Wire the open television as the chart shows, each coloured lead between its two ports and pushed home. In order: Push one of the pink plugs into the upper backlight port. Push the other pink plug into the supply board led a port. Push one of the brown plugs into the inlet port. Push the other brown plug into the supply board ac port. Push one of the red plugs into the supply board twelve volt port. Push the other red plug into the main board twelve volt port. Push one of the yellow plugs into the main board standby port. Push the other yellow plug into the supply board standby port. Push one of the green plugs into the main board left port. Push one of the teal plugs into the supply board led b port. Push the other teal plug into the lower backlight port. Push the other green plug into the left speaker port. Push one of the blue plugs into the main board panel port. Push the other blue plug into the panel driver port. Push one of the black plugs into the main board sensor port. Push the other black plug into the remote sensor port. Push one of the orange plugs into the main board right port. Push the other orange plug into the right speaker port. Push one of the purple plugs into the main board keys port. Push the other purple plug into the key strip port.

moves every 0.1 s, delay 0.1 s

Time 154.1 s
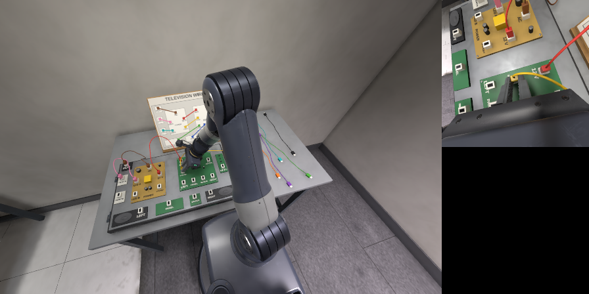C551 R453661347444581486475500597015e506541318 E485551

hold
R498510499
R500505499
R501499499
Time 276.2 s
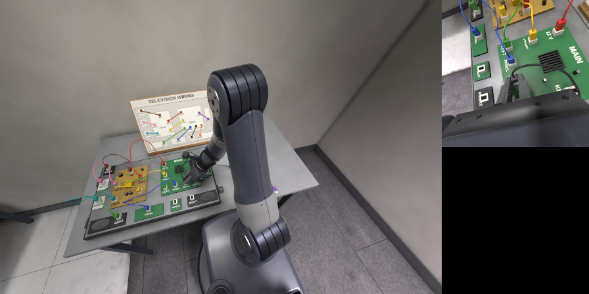C551 R458662331439577483474500597015e509538314 E485551

R498509499
R498512499
R497514499
hold
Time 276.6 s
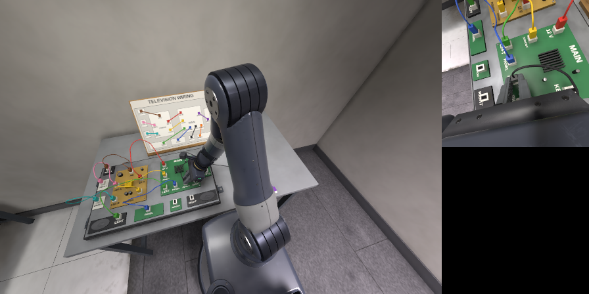C551 R458662331441579485474500597014e507538313 E485551

R497513499
R499508499
R500502499
R500501499
hold
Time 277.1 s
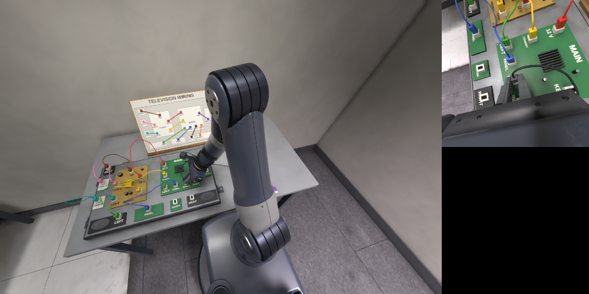C551 R458662331442580485474500597014e508537312 E485551

hold
R500500499500500499512
hold
hold
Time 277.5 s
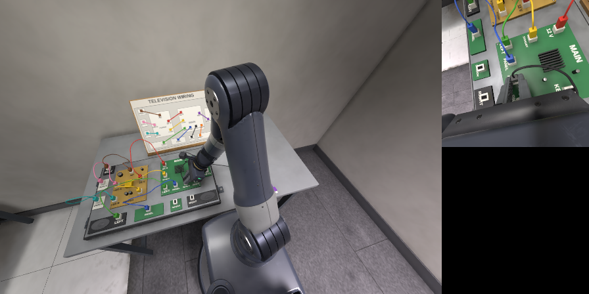C551 R458662331442580485474500597019e508537311 E485551

R501500500
R505494501
R511483503
R516473503501501496505
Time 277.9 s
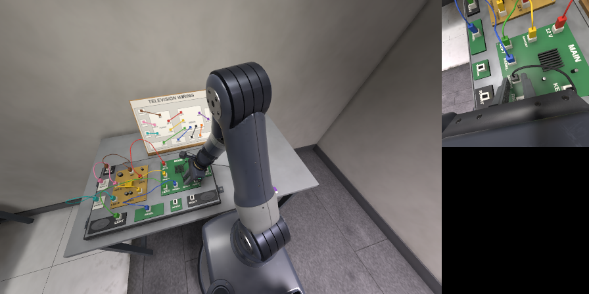C551 R460660331443581485474500597026e509536310 E485551

R519468504502503489500
R520472506504504482500
R520480511505505478500
R522489517505505475500
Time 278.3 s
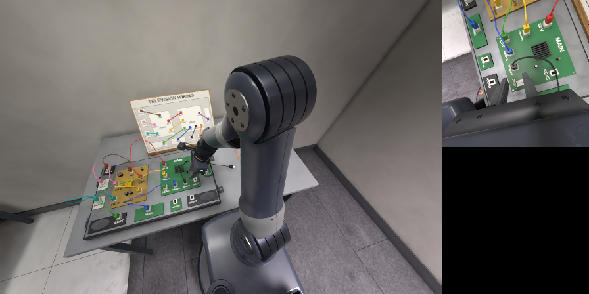C551 R467647334459591491479500598031e517529296 E485551

R525496522504506473500
R528499524504507472500
R528500523504506472500
R528500524504506471500
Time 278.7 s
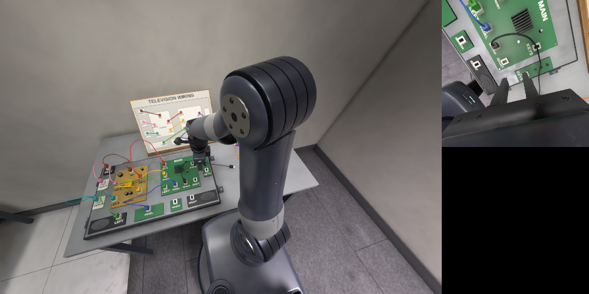C551 R478645343497600499489501599031e516528293 E485551

R528501523503507471500
R528502523501507471500
R528503522500506471500
R527506522500506471500
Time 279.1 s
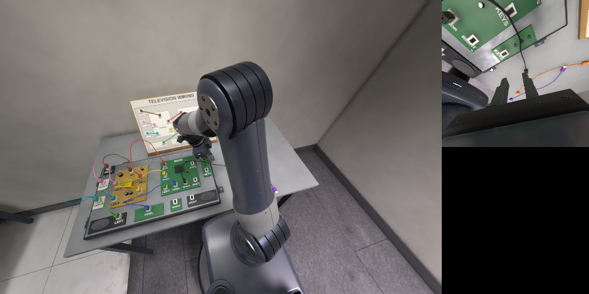C551 R490646354539592500499500600031e507533302 E485551

R526510521500506471500
R522519516499505475500
R518530509499504481500
R513531503499503488500
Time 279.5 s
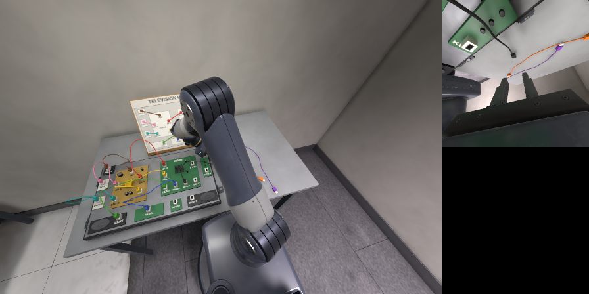C551 R500652362571570495508500600031e494546318 E485551

R509521500
R505511499500500499500
hold
hold
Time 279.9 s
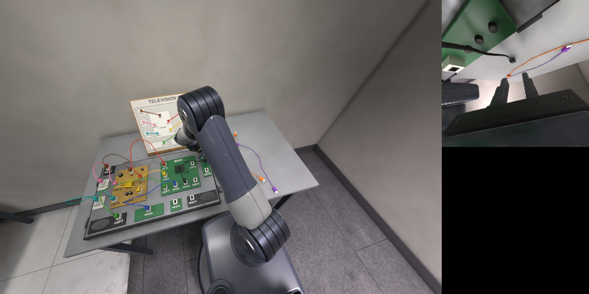C551 R503661362577564493509500600031e489556326 E485551

hold
hold
R511510498501504504500
R521521497501508507500
R525526497501510509500
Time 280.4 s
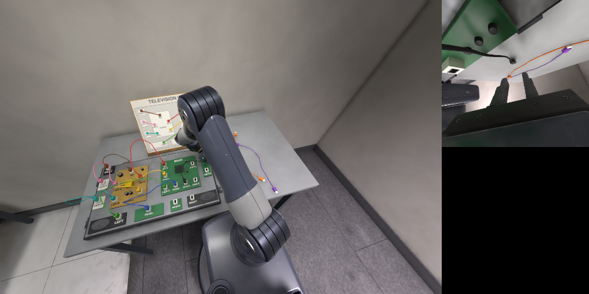C551 R505662362575566491512500599031e491556327 E485551

R522526497502511509500
R517523497501508506500
R511519498
R506514498
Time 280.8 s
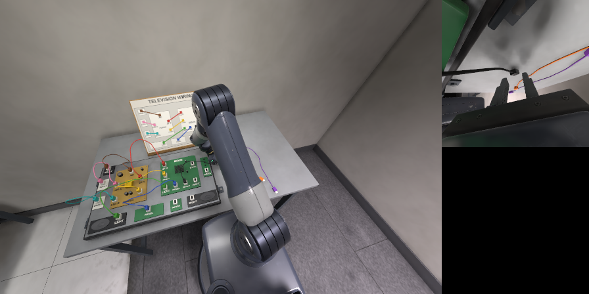C551 R514674361565574482526500597031e497558333 E485551

R504510498
hold
R502501499501500501500
hold
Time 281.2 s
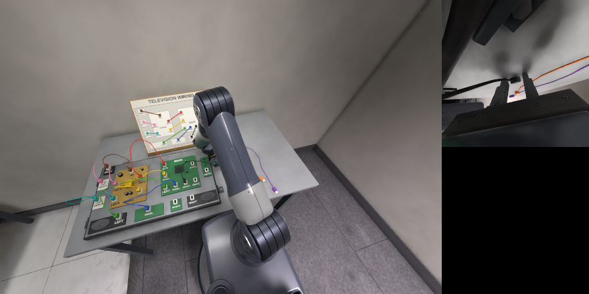C551 R516678360565574482526500597031e497561335 E485551

R502501499500500500468
hold
hold
hold
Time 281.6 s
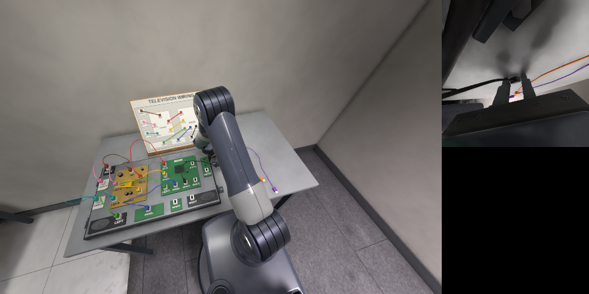C551 R516678360565574483526499597020e497560335 E485551

hold
R501501499
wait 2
R504492495
R509485489500498501500
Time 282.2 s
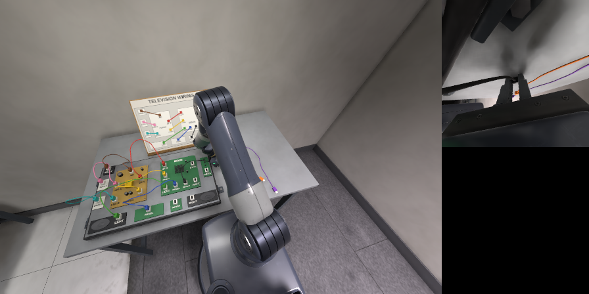C551 R516678361565574483526500597014e497560335 E485551

R515486481500491503500
R520492473500485504500
R523496469501483505500
R524500468501483505500
